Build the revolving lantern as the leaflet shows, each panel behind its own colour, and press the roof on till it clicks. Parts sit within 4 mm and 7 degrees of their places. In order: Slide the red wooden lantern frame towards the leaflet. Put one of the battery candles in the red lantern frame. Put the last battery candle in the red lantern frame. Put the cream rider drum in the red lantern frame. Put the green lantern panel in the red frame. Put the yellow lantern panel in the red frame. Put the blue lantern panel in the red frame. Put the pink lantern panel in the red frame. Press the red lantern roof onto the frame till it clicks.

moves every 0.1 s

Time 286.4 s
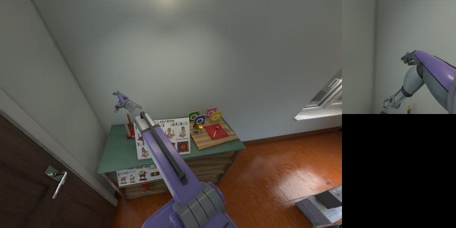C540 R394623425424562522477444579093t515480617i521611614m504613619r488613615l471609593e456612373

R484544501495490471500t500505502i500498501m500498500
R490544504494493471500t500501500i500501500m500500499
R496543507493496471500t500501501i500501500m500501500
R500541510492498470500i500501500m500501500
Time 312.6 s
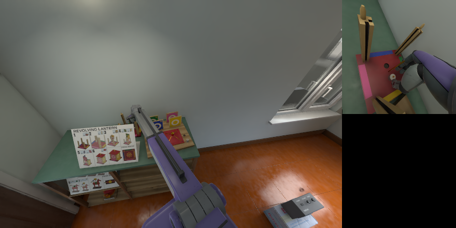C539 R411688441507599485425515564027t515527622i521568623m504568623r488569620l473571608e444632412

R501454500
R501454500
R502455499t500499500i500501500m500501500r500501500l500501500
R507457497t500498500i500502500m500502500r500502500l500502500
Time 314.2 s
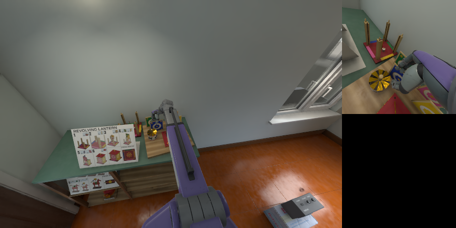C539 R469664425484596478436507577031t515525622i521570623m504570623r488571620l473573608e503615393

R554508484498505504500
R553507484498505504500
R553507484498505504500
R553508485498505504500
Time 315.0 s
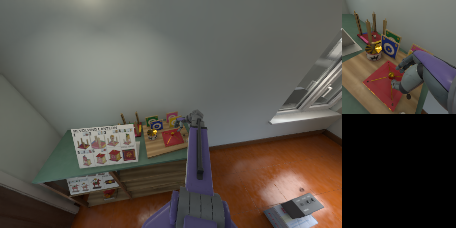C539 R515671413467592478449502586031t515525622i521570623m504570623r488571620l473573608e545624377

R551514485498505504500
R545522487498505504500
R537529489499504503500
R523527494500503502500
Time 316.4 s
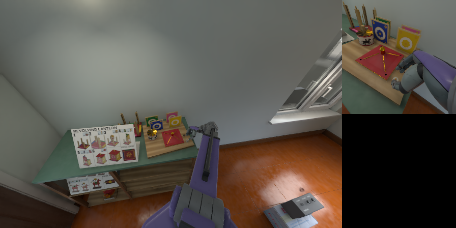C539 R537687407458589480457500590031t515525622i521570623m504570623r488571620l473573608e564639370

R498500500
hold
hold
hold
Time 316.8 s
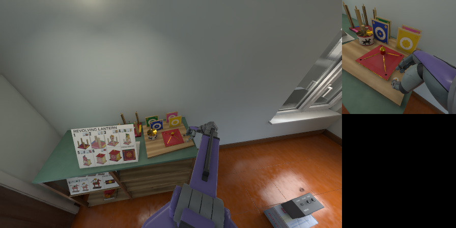C539 R537687407458589480457500590031t515525622i521570623m504570623r488571620l473573608e564639370

R500508499499501501500
R500517500
R501519500
R500517500
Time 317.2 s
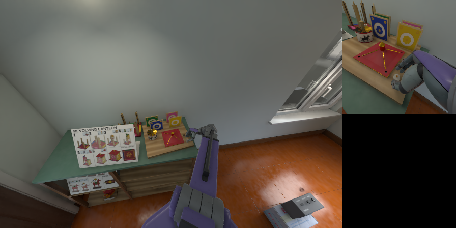C539 R537694407457588480458500591031t515525622i521570623m504570623r488571620l473573608e564644371

R500515500
R500513500
R500508499
hold
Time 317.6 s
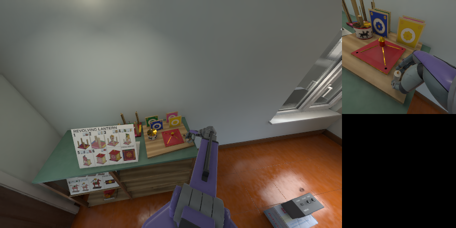C539 R537699407457588480458500591031t515525622i521570623m504570623r488571620l473573608e564649371

hold
R500499500t500503500i500498500m500499500r500497500
Rt500506500i500494500m500496500r500494500l500497500
Rr500494500
Rt500505500i500494500m500496501r500494500
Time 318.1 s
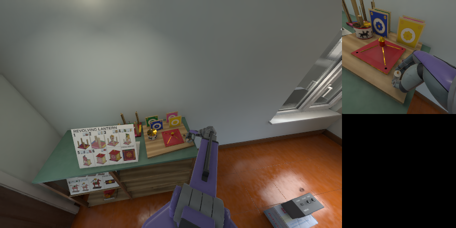C539 R537698407457588480458500591022t515529622i521566623m504567623r488566620l473571608e564649371

Rt500504500i500493499m500496500r500494500l500496500
Rt500504500i500494499m500495500r500494500
Rt500500499i500499500m500494500r500494500l500496500
Rt500500499m500495500r500494500l500496500
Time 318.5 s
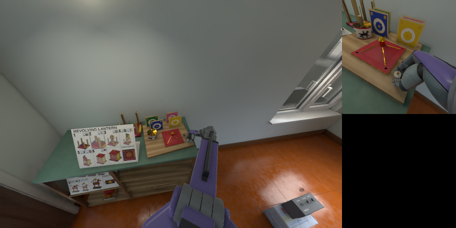C539 R537698407457588480458500591016t515531623i521561623m504563623r488559620l473567608e564649371

Rt500504499i500498500m500500499r500497500l500494500
Rt501509498i500495499m500500499l500492500
R500498499
R500490500
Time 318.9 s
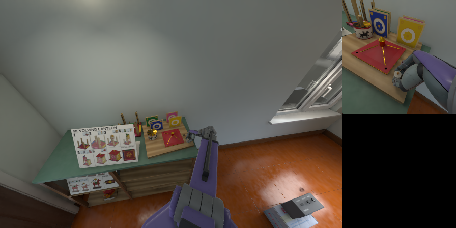C539 R537698407457588480458500591015t515532622i522561623m504563623r488556620l473559608e564648371

R500481500m500498499
R499477500
R499478500
R500486500
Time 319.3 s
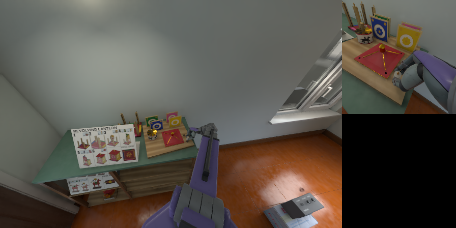C539 R537690407458588480458500591015t515532622i522561623m504562623r488556620l473558608e564641371

hold
hold
hold
R495487501500499501500
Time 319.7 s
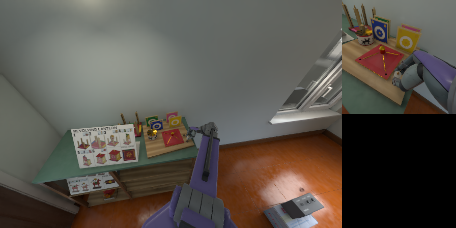C539 R537688407457588480458500591015t515532622i522561623m504562622r488556620l473558608e564640371

R488475502
R475471506500498500500
R463473509500497500500i499495499
R453478512500496500500t501509498i499494499
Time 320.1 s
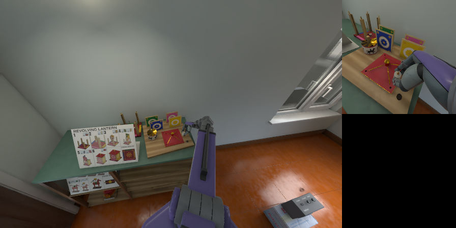C539 R525676410458588478454501589015t515532622i521561623m504562622r488556620l473558608e556631373

R450484513500496500500t501510497
R449488513500496501500
R449489513501496501500
R449488513501496501500
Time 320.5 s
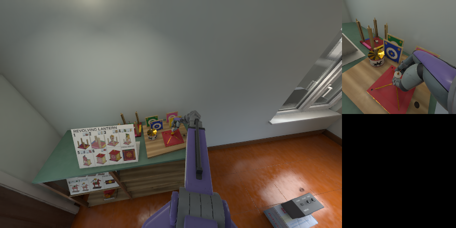C539 R503671415460588475448501586015t515532622i521561622m504562622r488556620l473558608e539627380

R449488513500496501500
R449488513500497501500
R449489513501497501500
R448488513501496501500
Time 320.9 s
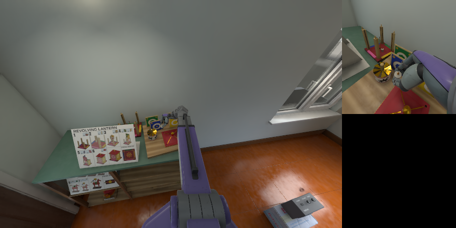C539 R480666420461588473444501583015t515532622i521561622m504562622r488556620l473558608e522623387

R449488513500496501500
R449488513500496501500
R449488514501497501500
R449488514501497501500
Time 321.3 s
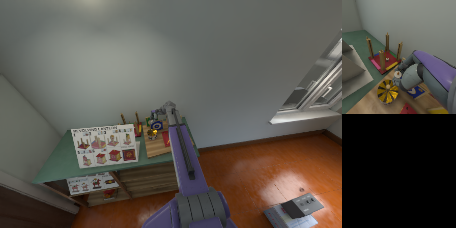C539 R458661425463588471439500579015t515532622i521561622m504562622r488556620l473558608e504619395

R449489513500496500500
R450489513500496500500
R450488513501497501500
R450488513501497501500
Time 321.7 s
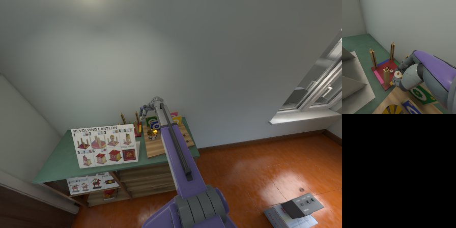C539 R436656431465588469434501575015t515532622i521561622m504562622r488556620l473558608e485614403

R449488513500496501500
R450488513500496501500
R451488513500497501500
R452490513501497501500
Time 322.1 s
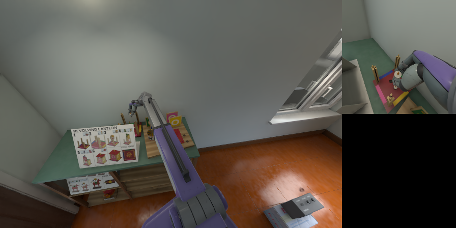C539 R414651436467588466430501571015t515532622i521561622m504562622r488556620l473558608e465610412

R455493512501497501500
R466498509500498501500
R480503506500499501500
R491504502
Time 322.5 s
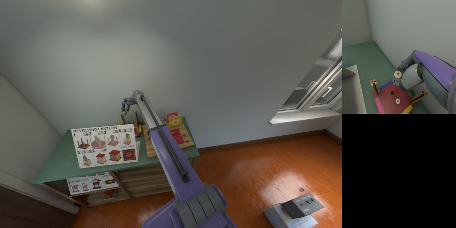C539 R400652439468588465428501569015t515532622i521561622m504562622r488556620l473558608e451610417

R497502501t500506498i500495499m500499500
hold
R501499500
Rt501507498
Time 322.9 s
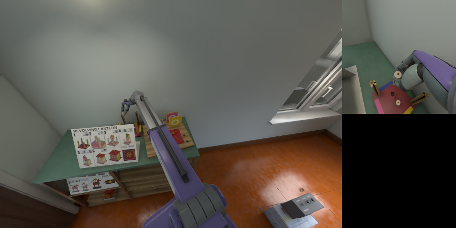C539 R400652439467588465428500569015t514531622i521561622m504563623r488556620l473558608e450611418

R501499500500499500500
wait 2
R501498499
hold
R501498499
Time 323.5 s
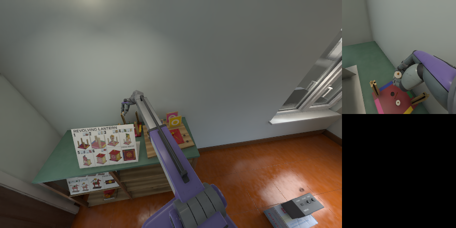C539 R400652439468588465427500568015t514531622i521561622m504563623r488556620l473558608e450610418

R502498499
hold
hold
hold
R502511499
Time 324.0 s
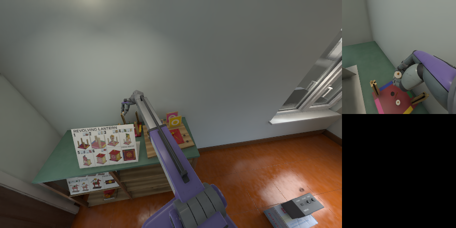C539 R400652439468588465427500568015t514531622i521561622m504563623r488556620l473558608e450610418

R502525499
R502536500
R502542500
R502544499
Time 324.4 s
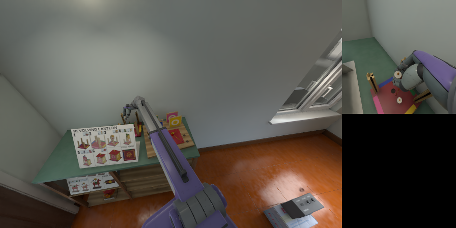C539 R400667439467588465427500568015t514531622i521561622m504563623r488556620l473558608e451623418

R501545499t502508498
R501545500i499495499
R501544500t502510497
R501537499i499494499
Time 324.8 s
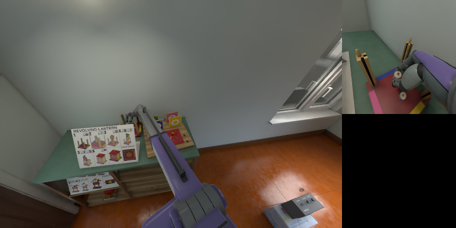C539 R400687439467588465427500568015t515532622i521561622m504562623r488556620l473558608e451641418

R501529499
R501521499t501508498i500495499
R501514500t501507498
R500510500
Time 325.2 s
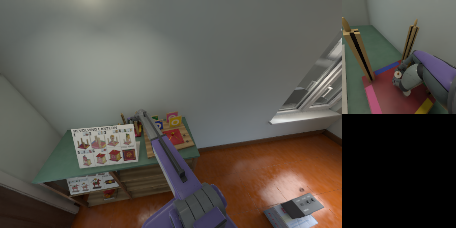C539 R400697439467588465427500568015t515532622i521561622m504562623r488556620l473558608e451650418

R499508499
R499504499i499496499
hold
R501499500
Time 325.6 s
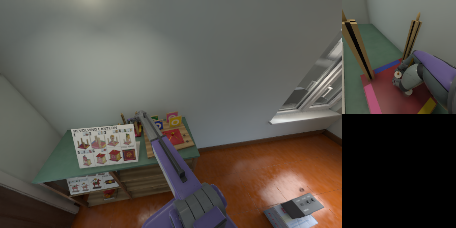C539 R400700439468588465427500568015t515531622i521561622m504562623r488556620l473558608e450652418

hold
hold
hold
hold
R500500500
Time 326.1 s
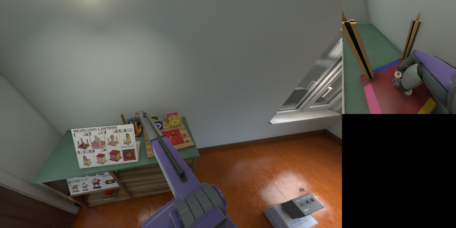C539 R400700439468588465427500568015t515531622i521561622m504562623r488556620l473558608e450652418

hold
hold
Rt500506498
Rt500502500i500499500
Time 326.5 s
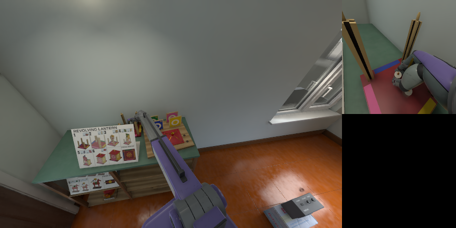C539 R400700439468588465427500568015t515531622i520561622m504562623r488555620l473558608e450652419

Rt500499500i500501500m500501500
Rr500501500l500501500
Ri500501500m500502500r500502500l500502500
Rt500499500i500501500m500502500r500503500
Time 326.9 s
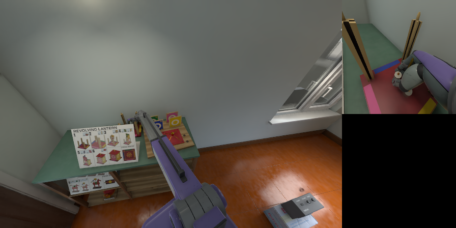C539 R400700439468588465427500568018t515530623i521562623m504564623r488555619l473559608e450652419

Rt500497500i500503500m500504500r500505500l500504500
Rt500495499i500506500m500505500r500510500l500508500
Rt500497499r500515500l500508500
Rm500502500r500514500
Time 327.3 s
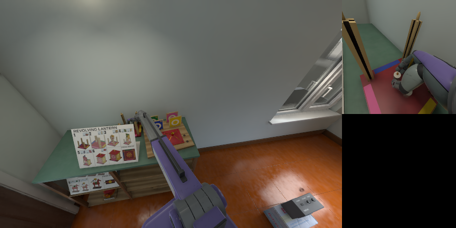C539 R400700439468588465427500568027t515526622i521567623m504569623r488566619l473567608e450652419

Rr500512500l499505500
Rr499507500
hold
Rr499501501l500501500
Rt500501500r499499501
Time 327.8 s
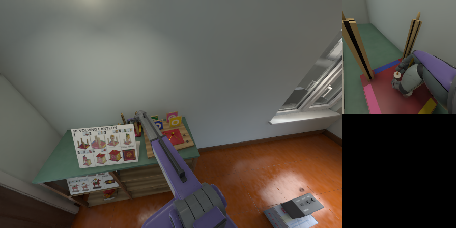C539 R400700439468588465427500568028t515526622i521568623m504569623r488575619l472571608e450652419

R501497500r500498501
R501489500r500497500
R501479499r500496500
R501468499r500496500
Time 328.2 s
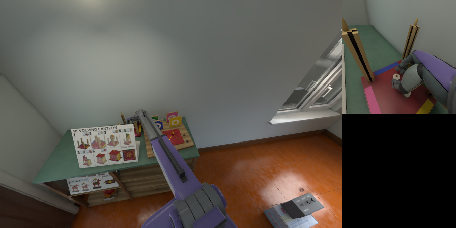C539 R400695439467588465427500569027t515527622i521568623m504569623r487572619l472571608e450648418

R501460499
R501456499
R501455499500500500500
R501455500
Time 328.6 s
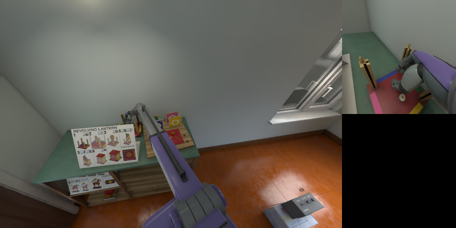C539 R400677439468588465427500569027t515527622i521568623m504569623r487569620l472571608e450632418

R501455500t500499500i500501500m500501500r500501500l500501500
R504456498501499499500
R508459496503497497500
R518471491507493494500
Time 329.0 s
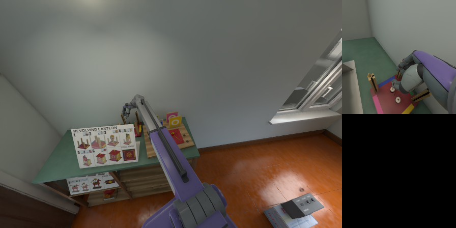C539 R401659439470590467426500567028t515526622i521569623m504570623r487570620l472572608e451616417

R528483487510491492500
R533491485512490491500
R534495485512489491500
R534498485512489491500
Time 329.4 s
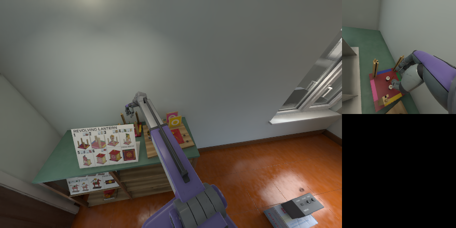C539 R415655434486597480417499556029t515526622i521569623m504570623r487570620l472572608e459608409

R533499484513490491500
R533499484513490492500
R534499484513490493500
R535499484514490493500
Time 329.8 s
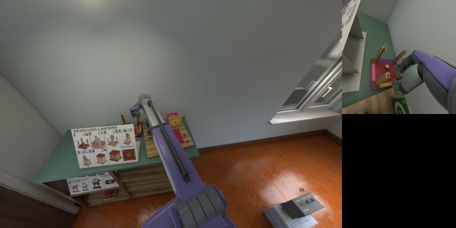C539 R430655428498600499410499543029t515526622i521569623m504570623r487570620l472572608e468607398

R535500484514489493500
R534503484514489494500
R534506485514490495500
R534510484514490495500
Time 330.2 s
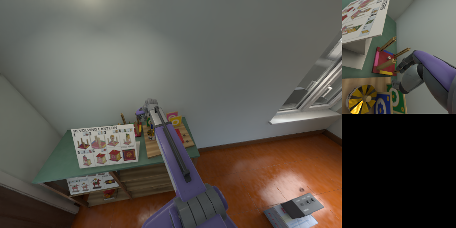C539 R445656423505598521404499528029t515526622i521569623m504570623r487570620l472572608e480609385

R534515484514490495500
R531523486514490496500
R525530488513491497500
R516528493510494498500
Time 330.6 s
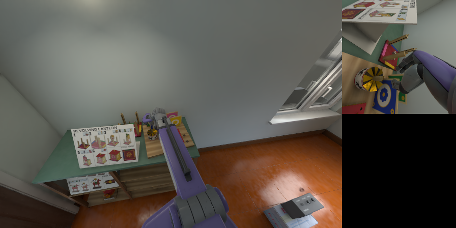C539 R458666418505591542401500513029t515526622i521569623m504570623r487570620l472572608e491619373

R507521496506496499500
R503512499503498500500
R502506499502499500500
R501502499
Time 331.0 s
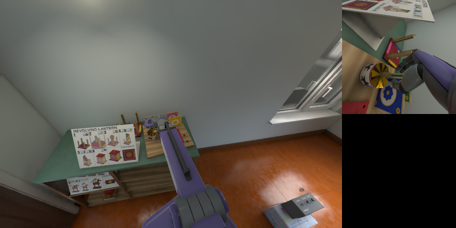C539 R460672417504588548400499509029t515526622i521569623m504570623r487570620l472572608e494625370

hold
R500500500
hold
hold
hold
